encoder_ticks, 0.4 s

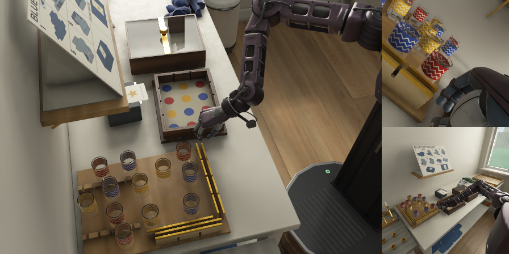R joints 85 60 -117 107 17 -57 102, 543 -285 53, 23 -7 -97, 93 -28 24, 15, tips 13 26 104, 20 53 105, 5 53 105, -8 34 56, -18 33 50. Torso joints 632. Base. Camera 981 358 1102, -32 -53 -79, -86 51 0
3016,2726,718,3270,2241,1404,3207,15,13,26,104,20,53,105,5,53,105,-8,34,56,-18,33,50,632,0,0,2048

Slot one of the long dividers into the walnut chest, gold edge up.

3002,2689,730,3262,2243,1377,3221,15,13,25,104,20,53,105,5,53,105,-9,34,55,-18,33,50,632,0,0,2048
